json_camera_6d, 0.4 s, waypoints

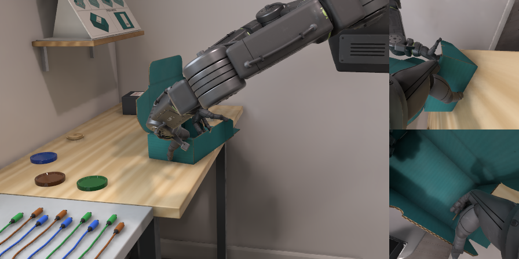R 56 13 1433, 60 79 -11, -63 55 55, 63, tips -14 -16 92, 16 57 106, 4 61 105, -11 60 101, -24 53 91. L -56 69 1280, -24 75 62, -55 42 -72, 26, tips 12 -20 105, 17 -60 106, 4 -58 105, -10 -59 103, -23 -61 92. Base. Camera 1221, -3 -96 -28
{"right": {"position": [0.056, 0.013, 1.433], "rotation": [-0.497, 0.260, -0.828, -0.630, 0.548, 0.550], "gripper": 0.063, "thumb": [-0.014, -0.016, 0.092], "index": [0.016, 0.057, 0.106], "middle": [0.004, 0.061, 0.105], "ring": [-0.011, 0.060, 0.101], "little": [-0.024, 0.053, 0.091]}, "left": {"position": [-0.056, 0.069, 1.280], "rotation": [0.803, 0.509, -0.308, -0.545, 0.421, -0.725], "gripper": 0.026, "thumb": [0.012, -0.020, 0.105], "index": [0.017, -0.060, 0.106], "middle": [0.004, -0.058, 0.105], "ring": [-0.010, -0.059, 0.103], "little": [-0.023, -0.061, 0.092]}, "base": [0.000, 0.000, 0.000]}

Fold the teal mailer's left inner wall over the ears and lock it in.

{"right": {"position": [0.056, 0.014, 1.434], "rotation": [-0.495, 0.257, -0.830, -0.631, 0.551, 0.547], "gripper": 0.061, "thumb": [-0.016, -0.014, 0.092], "index": [0.016, 0.057, 0.106], "middle": [0.004, 0.060, 0.105], "ring": [-0.011, 0.060, 0.101], "little": [-0.024, 0.053, 0.091]}, "left": {"position": [-0.056, 0.083, 1.287], "rotation": [0.803, 0.514, -0.303, -0.541, 0.412, -0.734], "gripper": 0.025, "thumb": [0.012, -0.020, 0.105], "index": [0.017, -0.058, 0.106], "middle": [0.004, -0.058, 0.105], "ring": [-0.010, -0.059, 0.103], "little": [-0.023, -0.060, 0.092]}, "base": [0.000, 0.000, 0.000]}
